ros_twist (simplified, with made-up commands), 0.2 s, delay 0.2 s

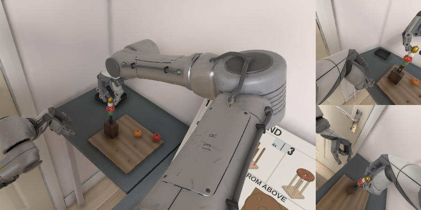R 678 50 185, 0 -2 -100, 27 96 -2, 19, tips 16 33 134, 26 68 135, 7 68 135, -11 46 61. L 584 151 90, 46 -48 -75, -72 -70 0, 15, tips 15 -29 135, 17 -72 135, 7 -47 80, -11 -44 71. Base. Camera 128 -264 737, 72 20 -67, 35 -93 10

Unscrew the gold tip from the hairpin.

right_twist: {linear: {x: -0.006, y: 0.001, z: -0.001}, angular: {x: 0.01, y: 0.01, z: -1.46}}
right_gripper: {position: 0.021}
right_thumb: {thumb_x: 0.000, thumb_y: 0.000, thumb_z: 0.000}
right_index: {index_x: 0.000, index_y: 0.000, index_z: 0.000}
right_middle: {middle_x: 0.000, middle_y: 0.000, middle_z: 0.000}
right_ring: {ring_x: 0.000, ring_y: 0.003, ring_z: 0.011}
left_twist: {linear: {x: 0.001, y: -0.004, z: 0.000}, angular: {x: 0.00, y: 0.00, z: 0.00}}
left_gripper: {position: 0.015}
left_thumb: {thumb_x: 0.000, thumb_y: 0.000, thumb_z: 0.000}
left_index: {index_x: 0.000, index_y: 0.000, index_z: 0.000}
left_middle: {middle_x: 0.000, middle_y: 0.000, middle_z: 0.000}
left_ring: {ring_x: 0.000, ring_y: 0.000, ring_z: 0.000}
cmd_vel: {linear: {x: 0.000, y: 0.000}, angular: {z: 0.00}}
